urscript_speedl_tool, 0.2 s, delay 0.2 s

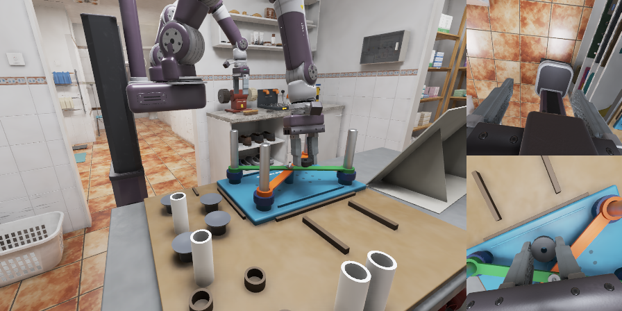R 189 208 554, 6 98 -21, -98 1 -21, 35. L 38 55 1195, 0 100 0, 43 0 -90, 94. Base. Camera 1192, -1 32 95, 100 2 0

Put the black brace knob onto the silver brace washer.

speedl(in_tool([-0.177, 0.006, -0.064, 0.00, 0.00, 0.00]), a=5) # right
rq_move(187) # right
speedl(in_tool([0.000, -0.002, 0.000, 0.00, 0.00, 0.00]), a=5) # left
rq_move(0) # left
set_base([0.000, 0.000, 0.00])
